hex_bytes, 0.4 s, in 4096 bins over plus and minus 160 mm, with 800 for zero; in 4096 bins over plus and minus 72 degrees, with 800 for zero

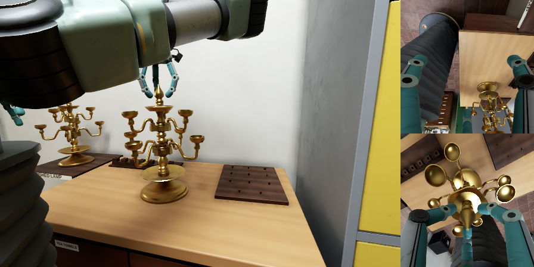R -125 -20 585, 1 100 0, 32 -1 -95, 43, tips 0 -29 146, 25 15 146, -26 15 146. L -554 46 520, 30 95 -7, -28 15 95, 142, tips 0 82 147, 71 -41 147, -71 -41 147. Base. Camera 1198, 0 18 98, 100 2 0

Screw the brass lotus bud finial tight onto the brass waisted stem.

8028077FA8088002B5B2B800800800800800800800800800800800800800800800000800800800800800800800800800800800800
